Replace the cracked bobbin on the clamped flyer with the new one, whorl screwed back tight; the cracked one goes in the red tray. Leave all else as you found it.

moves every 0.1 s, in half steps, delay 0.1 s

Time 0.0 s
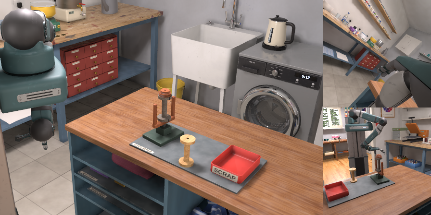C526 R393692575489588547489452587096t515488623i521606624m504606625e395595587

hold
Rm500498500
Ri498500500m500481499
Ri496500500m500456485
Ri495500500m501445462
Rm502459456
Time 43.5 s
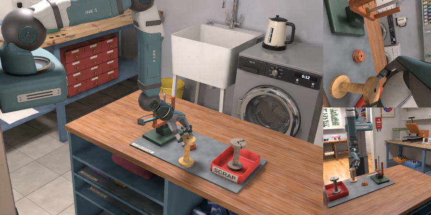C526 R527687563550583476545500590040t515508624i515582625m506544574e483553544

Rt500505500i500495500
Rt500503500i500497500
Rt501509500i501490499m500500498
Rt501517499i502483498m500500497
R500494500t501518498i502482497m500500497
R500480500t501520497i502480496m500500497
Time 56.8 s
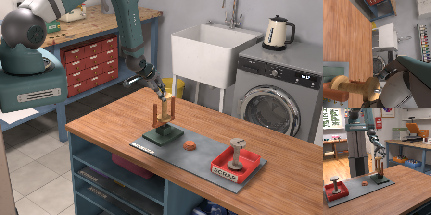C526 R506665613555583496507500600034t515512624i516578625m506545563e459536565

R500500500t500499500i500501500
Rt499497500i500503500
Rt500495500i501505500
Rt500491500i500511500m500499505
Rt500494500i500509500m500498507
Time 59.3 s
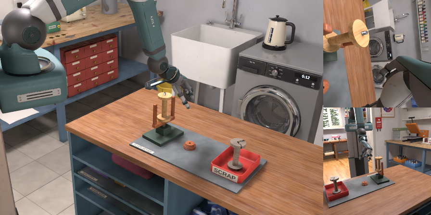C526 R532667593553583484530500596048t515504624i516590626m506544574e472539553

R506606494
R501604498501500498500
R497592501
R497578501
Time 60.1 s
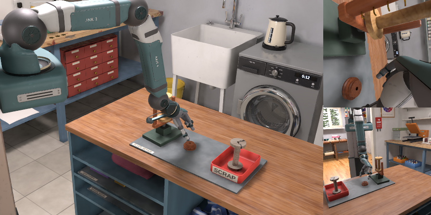C526 R533698592553583483530500595048t515504624i516590626m506544574e477568556

hold
hold
R498512499t500504500i500496500
R498528499
R500538500t500504500
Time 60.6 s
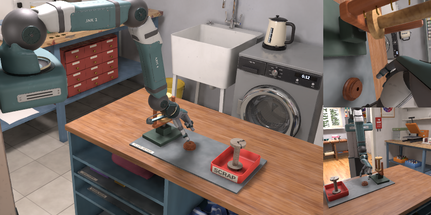C526 R532700592553583483530500595045t515506624i516588626m506544574e477571556

R500540500t500504500i499496500
R498536499t500504500
R500526500t500504500i500496500
R500514500t500502500
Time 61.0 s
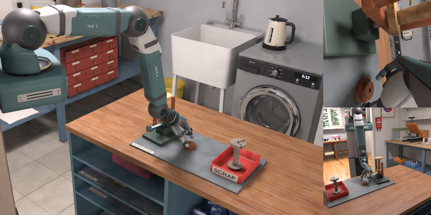C526 R532707592553583483530500595038t515510624i515583626m506544574e477578556

Rt500508499i501492499m500500498
Rt500502500i500498500m501500500
Rt500499500i500501500m500500501
Rt500503500i499496500m500500501
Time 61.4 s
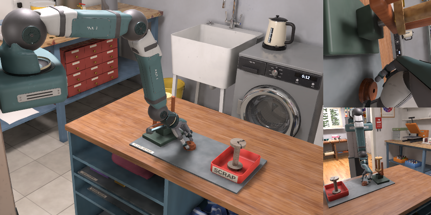C526 R533709592553583483530500595031t515515624i516578625m507544574e477579556

Rt500504500i500495500
Ri500495500
Rt500504500i500495500
Rt500504500i500495500
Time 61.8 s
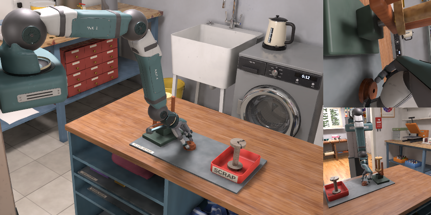C526 R533709592553583483530500595026t515518624i515574625m506544574e477579556

Rt500504500i500495500
Rt500504500i500495500
Rt500502499i500497499
Rt500510498i501489497m500500498
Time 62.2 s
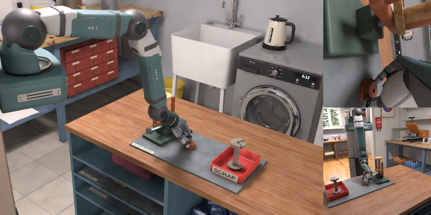C526 R533709592553583483530500595021t515521624i515570626m506544574e477579556

Rt501518496i502482495m500500497
R500498500t502521495i503481494m500500497
R500488500t502521495i503480494m500500497
R500472500t502521495m500500497
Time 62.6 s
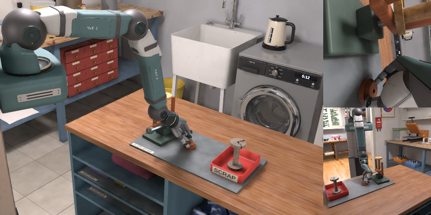C526 R532708592553583483530500595020t515522624i516569625m506544571e477578556

R500450500m500500497
R500432500m500500497
R500412500
R500398500m500500497
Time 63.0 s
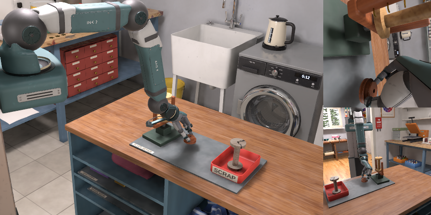C526 R532696592553583484530500595020t515522624i516569625m506544567e477564556

R501392498
R501392498m500500497
R501392498
R500392500
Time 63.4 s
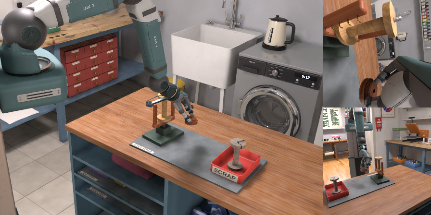C526 R532673592553583484530499595020t515522624i516569625m506544564e473542553

R492398507500498500500m500501499
R480406516499494502500
R462428529499490502500
R448452538500488500500
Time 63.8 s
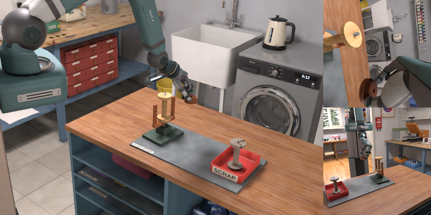C526 R529652595553583485527500596020t515522624i516569625m506545563e465526551

R441474546500486500500
R440490547500484500500
R438498548500484500500
R439502547500486500500
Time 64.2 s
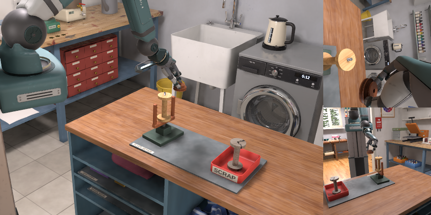C526 R517647604555583491517500599020t515522624i516569625m506545563e458522554

R446506541500486500500
R457512534500490500500t503521495
R473520522500494500500
R488522509
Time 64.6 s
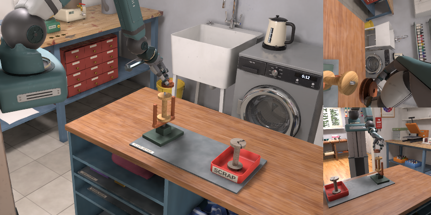C526 R506649612556583496508500600020t515522624i516569625m506545563e455523559

R495514504
R499504502500500500500
hold
hold
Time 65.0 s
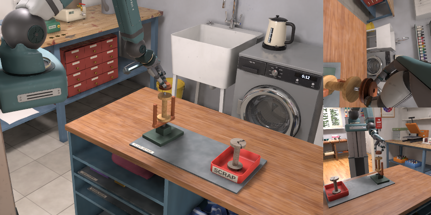C526 R505652613556583496507500600020t515522624i516569625m506545563e455525560

R500508500
R498514499
R498516499
R501514498
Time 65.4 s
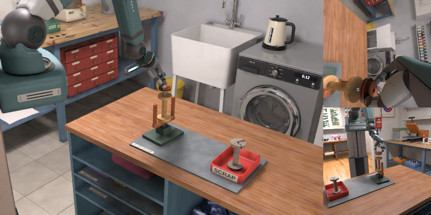C526 R505654613556583496507500600020t515522624i516569625m506545563e456526561

R501512498
R500508500
R500506500
R500506500
